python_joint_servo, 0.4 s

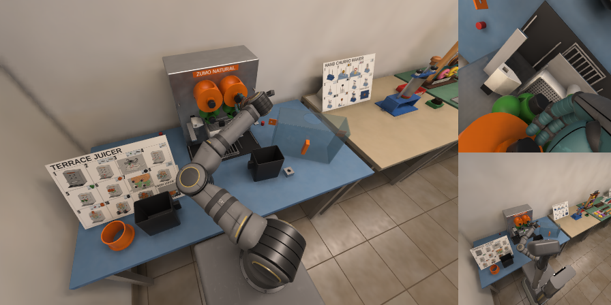R joints -36 92 -108 104 -44 -86 -59, 618 -143 332, 100 -1 0, 0 6 -100, 38, tips 12 14 104, 18 64 105, 3 65 106. Torso joints 578. Base. Camera 12 132 785, 60 -23 -77, -36 -93 0
arm.servo_j([-0.625, 1.607, -1.891, 1.817, -0.762, -1.506, -1.035])
arm.gripper.move(0.038)
arm.move_thumb(0.012, 0.014, 0.104)
arm.move_index(0.018, 0.064, 0.105)
arm.move_middle(0.003, 0.065, 0.106)
torso.move(0.578)
base.move(0.000, 0.000, 0.000)

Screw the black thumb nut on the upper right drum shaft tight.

arm.servo_j([-0.751, 1.783, -1.956, 1.901, -0.822, -1.239, -1.274])
arm.move_thumb(0.013, 0.014, 0.104)
arm.move_middle(0.003, 0.064, 0.105)
